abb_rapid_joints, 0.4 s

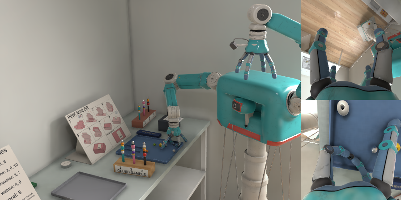R joints 35 81 -61 129 -113 71 -30, 298 -356 822, 0 0 -100, -2 -100 0, 12, tips 0 -13 110, 93 0 111, 0 12 110, -88 0 115. L joints 150 61 -115 64 -42 116 -46, 401 290 1399, 1 0 -100, 25 -97 1, 126, tips 0 73 123, 73 0 123, 0 -73 123, -73 0 123. Torso joints 461. Base. Camera 1399 1105 1713, -52 -80 -31, -83 55 -4
T_ROB_R: MoveAbsJ [34.6,80.8,-61.4,129.3,-113.4,71.0,-30.0], vmax, fine, tool0;
T_ROB_R: g_MoveTo 11.7;
T_ROB_R: Set_thumb [0.0,-13.0,109.9];
T_ROB_R: Set_index [93.2,0.0,111.3];
T_ROB_R: Set_middle [0.0,12.1,109.8];
T_ROB_R: Set_ring [-88.4,0.0,114.8];
T_ROB_L: MoveAbsJ [149.8,60.7,-114.8,64.2,-41.8,115.6,-45.5], vmax, fine, tool0;
T_ROB_L: g_MoveTo 126.1;
T_ROB_L: Set_thumb [0.0,72.7,123.1];
T_ROB_L: Set_index [72.8,0.0,123.1];
T_ROB_L: Set_middle [0.0,-72.8,123.1];
T_ROB_L: Set_ring [-72.8,0.0,123.1];
Set_torso [461.3];
Set_base [0.0,0.0,0.0];

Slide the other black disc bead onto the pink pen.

T_ROB_R: MoveAbsJ [36.8,84.6,-58.9,132.4,-107.9,72.9,-30.2], vmax, fine, tool0;
T_ROB_R: g_MoveTo 8.6;
T_ROB_R: Set_thumb [0.0,-11.5,109.2];
T_ROB_R: Set_index [87.0,0.0,115.5];
T_ROB_R: Set_middle [0.0,9.6,109.3];
T_ROB_R: Set_ring [-86.4,0.0,116.0];
